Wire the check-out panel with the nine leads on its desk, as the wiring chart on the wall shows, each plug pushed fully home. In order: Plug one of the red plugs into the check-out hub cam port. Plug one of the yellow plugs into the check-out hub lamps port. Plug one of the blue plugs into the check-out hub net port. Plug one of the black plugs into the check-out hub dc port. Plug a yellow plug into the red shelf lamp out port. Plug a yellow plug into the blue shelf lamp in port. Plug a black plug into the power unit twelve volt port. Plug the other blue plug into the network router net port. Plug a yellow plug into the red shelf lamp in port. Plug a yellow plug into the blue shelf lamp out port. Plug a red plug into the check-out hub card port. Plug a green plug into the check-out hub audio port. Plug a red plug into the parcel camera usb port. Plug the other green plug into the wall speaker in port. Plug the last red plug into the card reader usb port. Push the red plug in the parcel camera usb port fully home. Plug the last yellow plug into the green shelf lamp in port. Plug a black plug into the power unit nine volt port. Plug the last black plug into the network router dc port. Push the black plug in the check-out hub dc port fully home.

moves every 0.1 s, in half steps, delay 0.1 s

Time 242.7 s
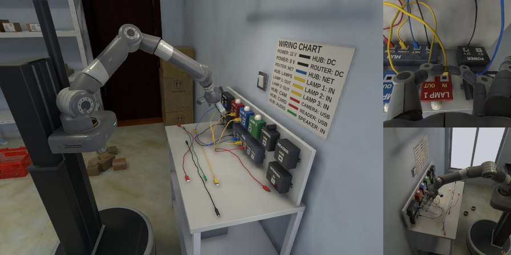C526 R545622548544588518474494596005t500482658i530626656m500510661r470608670e427517523

hold
hold
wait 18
R510498501500500498500
R519496504502502496500
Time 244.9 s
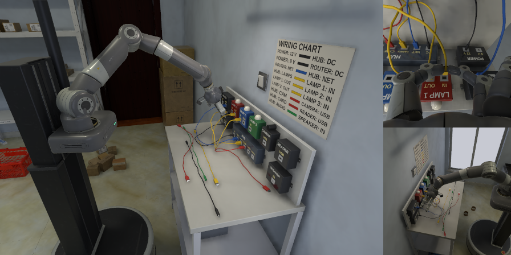C526 R545622548544588518474494596005t500482658i530626656m500510661r470608670e427517523

R519498504
R516500502
R514502502
R513502505
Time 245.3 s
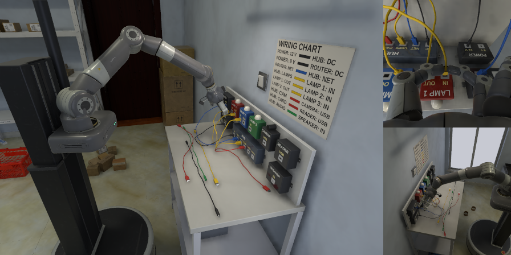C526 R549622549546587518475494597005t500482658i530626656m500510661r470608670e429519523

R511502505
R510502503
hold
R506500499
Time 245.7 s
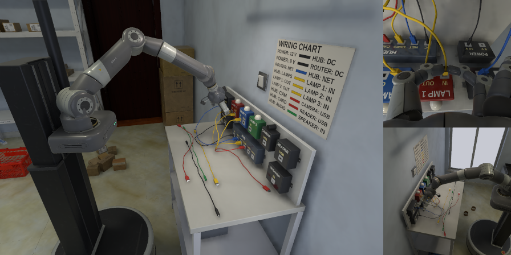C526 R551623550546587518475494597005t500482658i530626656m500510661r470608670e431521524

hold
hold
R510500501
R512500501500500498500
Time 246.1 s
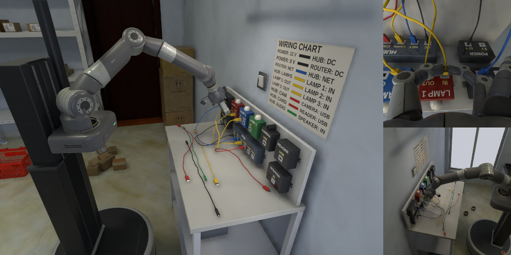C526 R551622550546587518475493597005t500482658i530626656m500510661r470608670e431521524

R512502501501500488500
R510504501501502476500
R508504501501504472500
R508504503499504472500
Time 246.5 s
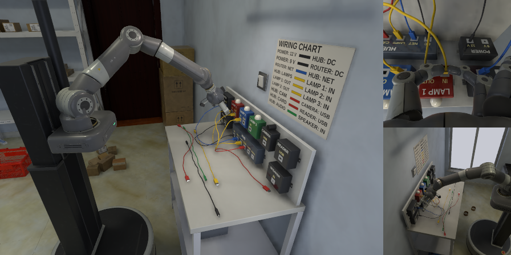C526 R552622550556581518476496597006t500482657i530626656m500511660r470608670e429519524

R508506501499502472500
R508506499499502472500
R510504499501504472500
R512502501501504474500
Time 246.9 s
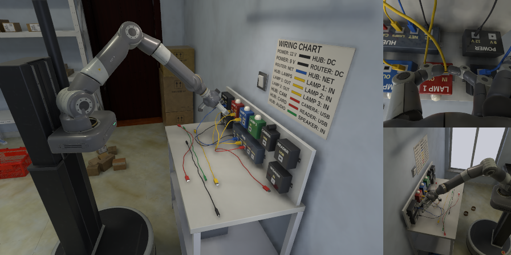C526 R552623550570570516477501597006t500482657i530626656m500511660r470608670e429514519

R516500502500502482500
R521500504
R527500503
R530500500
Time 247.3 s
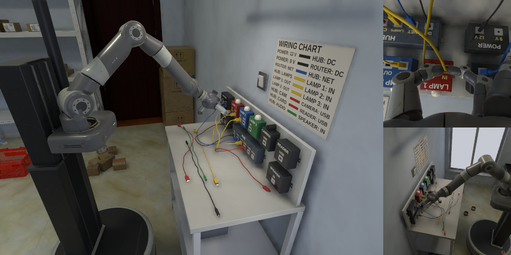C526 R553623550579560514479504598006t500482657i530626656m500511660r470608670e434512511

R530504500
R526502501r500506496
hold
hold
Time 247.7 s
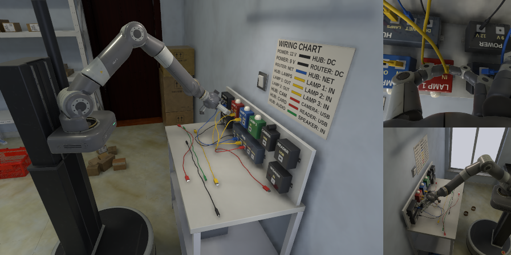C526 R555623551578560516477504597007t500482656i530626656m500512660r470610669e436513510

R524504499r500505496
hold
R522504499
R514504500
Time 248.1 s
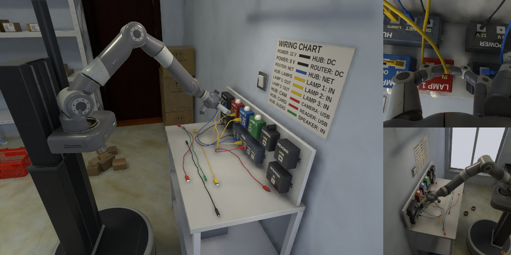C526 R555623551579560515478504597007t500482656i530626656m500512660r470614666e436513511

R504504502
R500504502
R498504500r500505496
hold
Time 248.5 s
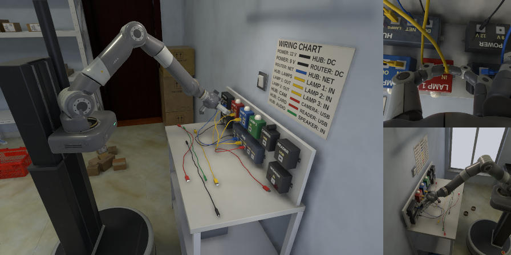C526 R554623551579560515479504598007t500482657i530626656m500512661r470614666e435513511

Rr500505496
Rr500505496
Rr500505496
Rt500499501i500499501m500503499r500505496
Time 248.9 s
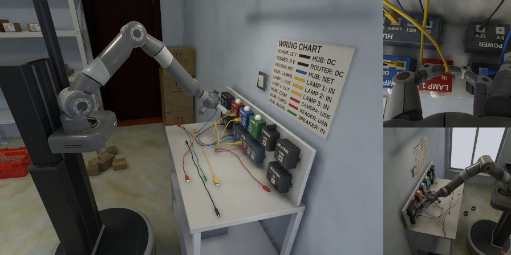C526 R554623551579560514479504598007t500482657i530626656m500512661r470618663e435513512

Rt500493502m500511499r500505495
R500502500t500492502i500498501m500512498r500504496
Rt500492502m500510499r500504496
Rt500493501m500502500r500503497
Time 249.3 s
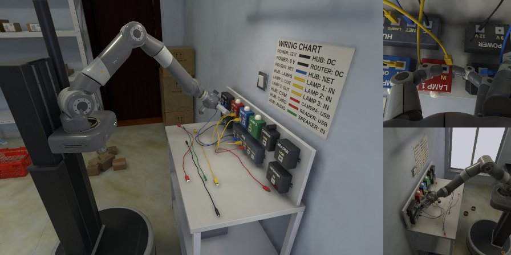C526 R554623551579560514479504598021t500478658i530623658m500522660r470620661e434513512

Rm500498501
Ri500503496
Rr500503497
R502500496i500504495r500503497
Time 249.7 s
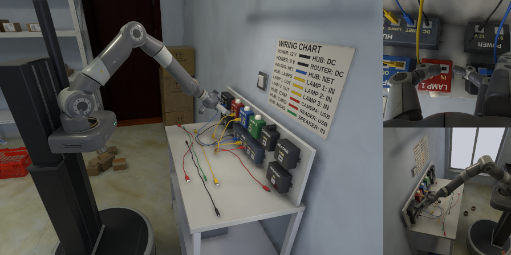C526 R554623551579560514479504598024t500475657i530619662m500522660r470619662e434513512

R497494494i500505494r500506494
R491484493500500502500i500505493
R487478495501498508500t500499501i500507492
R485476496502496514500t500503500i500508490
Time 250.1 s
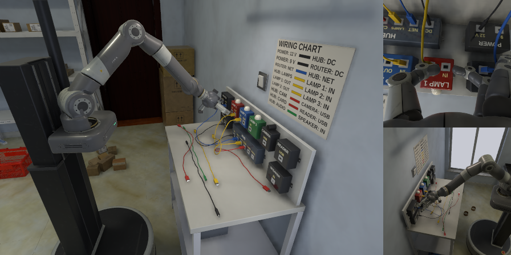C526 R552621550578561514479504598026t500473658i530620661m500522660r470618662e433511512

R487476494500496518500i500506494
R488478497500496520500i500504496
R488474501503496522500i500503497e456514552
R487474496501496526500i500503497e472512534
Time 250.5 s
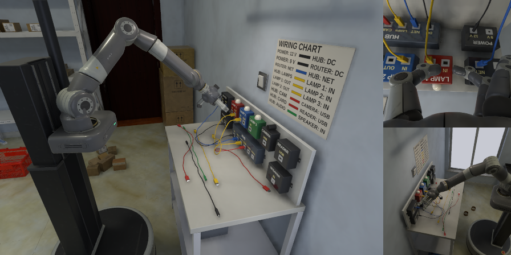C526 R549616550568571518476500597023t500475658i530621660m500522660r470619662e424510518

R489474491499496526500i500503497
R489480493499496524500
R491484495500498518500i500503497
R495490495499500512500i500503497
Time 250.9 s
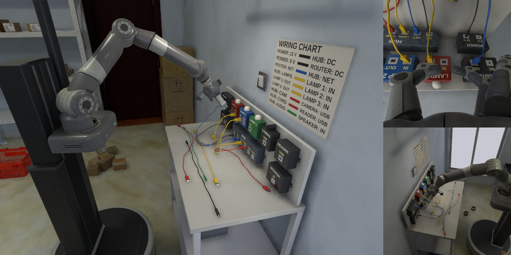C526 R546611549554582520473495596023t500476658i530620661m500522660r470619662e421511522

R496494497499500508500i500503497
R498496498i500503497
R500498498500500502500i500503497
Ri500503497
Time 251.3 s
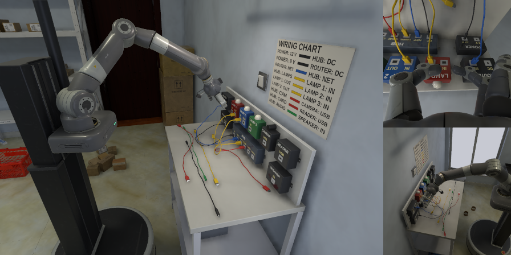C526 R545610548550584520473494596023t500476658i530618663m500522660r470619662e421511522

Ri500503497
hold
Ri500505496
Ri500506495
R494500499500500496500
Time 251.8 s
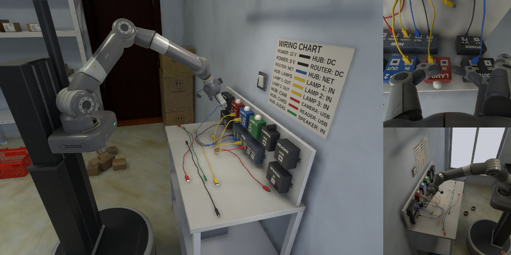C526 R546610548550585520473493596023t500476658i530617664m500522660r470619662e422511521

R486500498499502488500i500505496
R475500495498504482500i500505496
R469500494497502476500i500505496
R467502492497500474500i500503497
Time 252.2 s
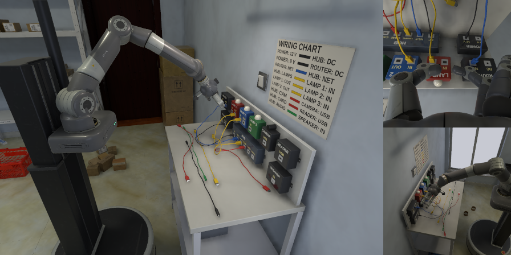C526 R542610547558579518474497597023t500476658i530622660m500522660r470619662e417508521

R466506488495496474500
R474508489494490483500
R487502494495484493500
R496500497496482497500
